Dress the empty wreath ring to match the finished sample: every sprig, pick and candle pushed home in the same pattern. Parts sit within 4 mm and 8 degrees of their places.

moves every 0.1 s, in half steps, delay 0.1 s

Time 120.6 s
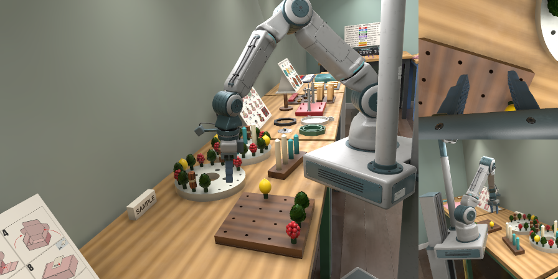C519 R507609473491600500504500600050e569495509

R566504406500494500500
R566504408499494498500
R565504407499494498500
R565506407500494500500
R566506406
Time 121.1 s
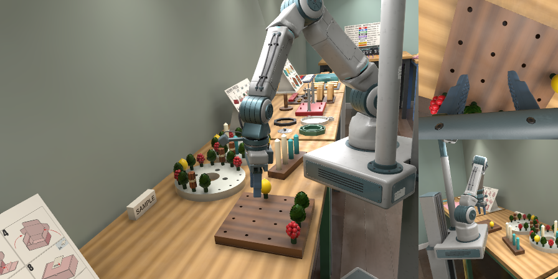C519 R524610448491600500499500600050e572493495

R564506409500496500500
R558508416
R543516440
R526520462
R512514483e491510491
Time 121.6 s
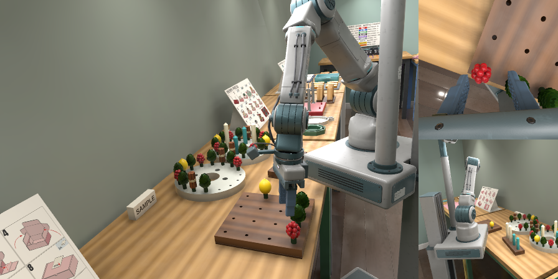C519 R538613427491600500496499600050e574495482

R503506496
hold
hold
R502514499
R502530499
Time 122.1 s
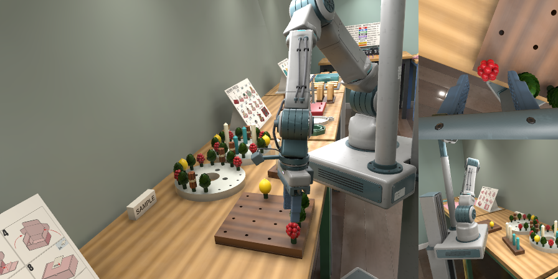C519 R539615426491600500497500600050e573496482

R503550501500498500500
R503560501
R503556501
R500542500
R500522500
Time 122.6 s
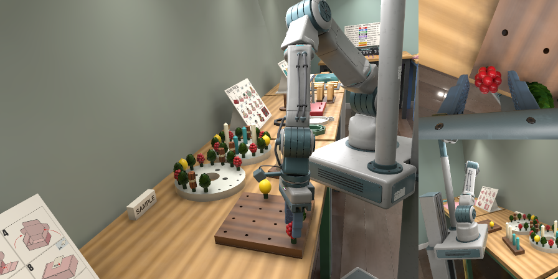C519 R539628426491600500496500600050e568503476

R501506502
hold
R502498499500500500460
R500500500500500500460
R500500500500500500460
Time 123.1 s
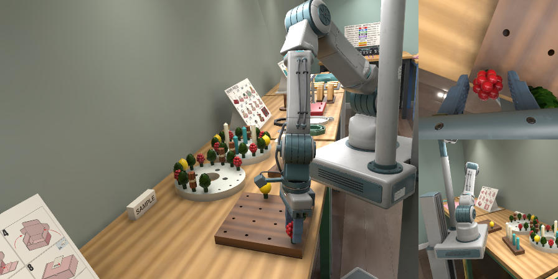C519 R539630426491600500496500600036e568503475

R500500500500500500490
R500500500500500500490
R500500500500500500490
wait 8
R498482501
R498462501
R496442509
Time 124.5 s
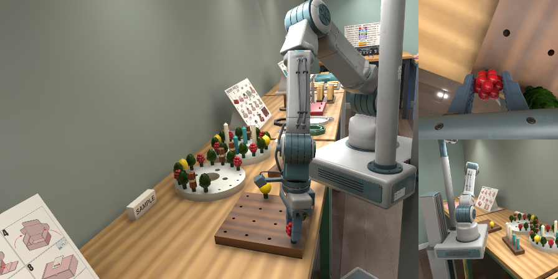C519 R539627426491600500496500600035e569501477

R488434520500498500500
R473446548500496500500
R459466575500496500500
R451484592500494500500
R448494596500492500500
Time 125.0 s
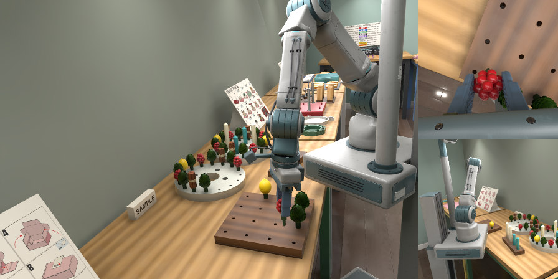C519 R532615438491600499493500600035e572494491

R447498599500492500500
R446498597500492500500
R448498596500492500500
R448498596500490500500
R446498597500490500500e488510569
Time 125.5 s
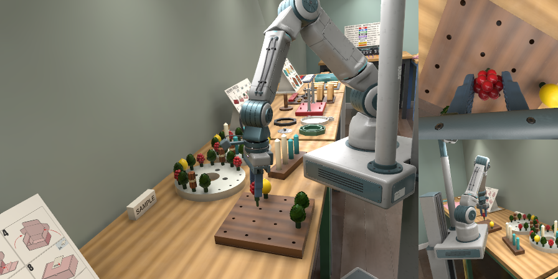C519 R519614463491600498485500599034e569494508

R447498599500492500500e488514569
R447500599500492500500e491516565
R446498597501492502500e491516563
R446498597501492502500e491520561
R448500596500492500500
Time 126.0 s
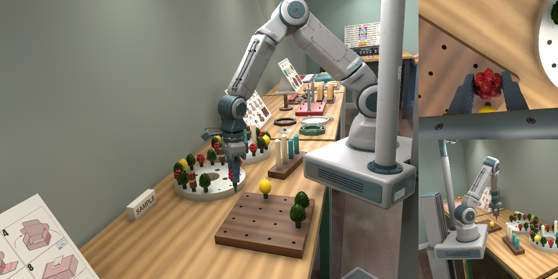C519 R505614489491600498477500597034e567498526

R451502592500494500500
R455506583
R468516557501498502500
R482524531
R495518512
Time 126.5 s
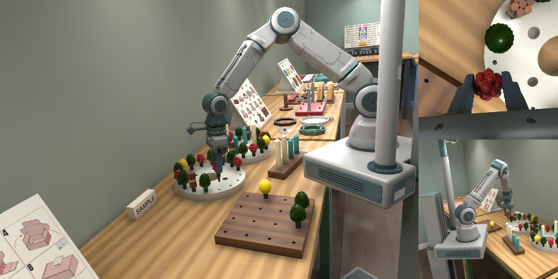C519 R494616510491600497473500596034e564505536

hold
hold
hold
R500510500
R501520502
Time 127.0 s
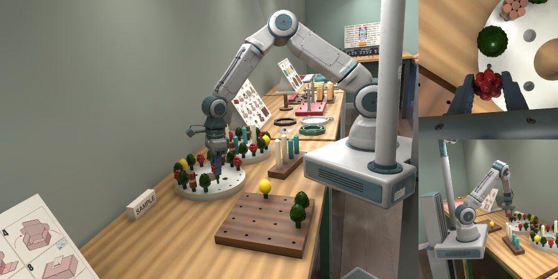C519 R493618511491600498473500596034e563505536

R501528502
R500530500
R502532499
R502532499
R500530500
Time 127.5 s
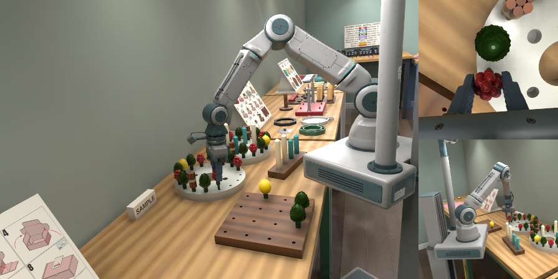C519 R494626511491600498473500596034e559509535

R500526500
hold
R502506499
R500506500499500498500
hold
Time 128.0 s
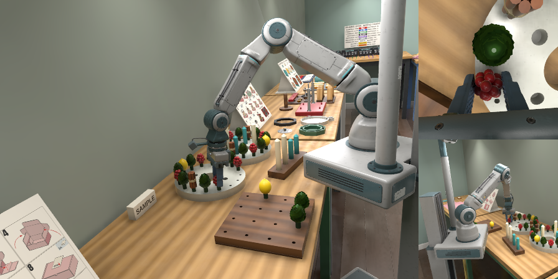C519 R494629511490599498473499596034e558511535

hold
R502506499500500500515
hold
R500504500
hold
